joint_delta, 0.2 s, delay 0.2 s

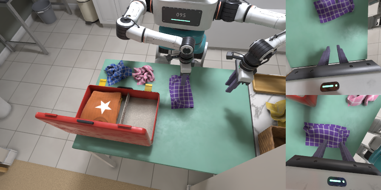R joints 102 1 -98 94 -79 81 -13, 365 74 74, 0 1 -100, -97 -25 0, 53. L joints 110 68 -95 109 106 -94 -41, 416 304 152, 2 -13 -99, -99 -11 0, 30. Torso joints 285. Base. Camera 979 109 932, -46 -23 -86, -29 95 -9

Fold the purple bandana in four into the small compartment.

R475494479450482492447510 B500500500
